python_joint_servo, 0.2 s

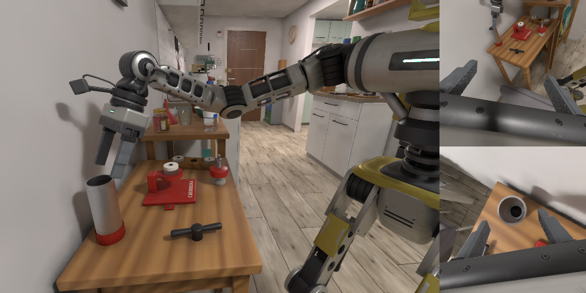R joints 62 34 -39 70 -126 85 0, 631 -274 926, 41 14 -90, 32 -95 0, 79. L joints 21 57 20 124 -62 86 -51, 349 227 1117, 28 -85 -45, -91 -10 -40, 110. Torso joints 373. Base. Camera 609 168 1100, -44 -83 -33, -88 47 0
right.servo_j([1.086, 0.586, -0.682, 1.220, -2.194, 1.492, 0.003])
right.gripper.move(0.079)
left.servo_j([0.359, 0.993, 0.355, 2.157, -1.079, 1.509, -0.888])
left.gripper.move(0.110)
torso.move(0.373)
base.move(0.000, 0.000, 0.000)

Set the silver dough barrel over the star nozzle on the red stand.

right.servo_j([1.081, 0.562, -0.695, 1.169, -2.206, 1.452, -0.017])
